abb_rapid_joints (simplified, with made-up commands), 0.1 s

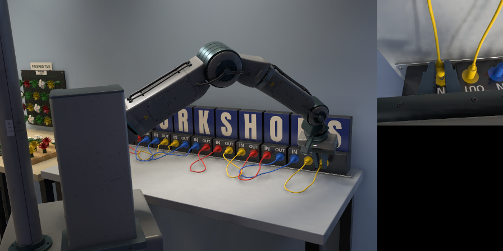R joints 98 55 18 71 6 34 -45, 151 -716 927, 31 -35 -88, 75 66 0, 13. Torso joints 543. Base. Camera -927 18 1371, 94 -26 -23, -28 -96 -5
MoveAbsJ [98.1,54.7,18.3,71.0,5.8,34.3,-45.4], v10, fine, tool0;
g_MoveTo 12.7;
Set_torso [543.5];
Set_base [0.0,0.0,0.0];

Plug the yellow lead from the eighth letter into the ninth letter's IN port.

MoveAbsJ [96.8,55.9,17.8,68.3,5.6,35.1,-44.5], v150, fine, tool0;
g_MoveTo 0.0;
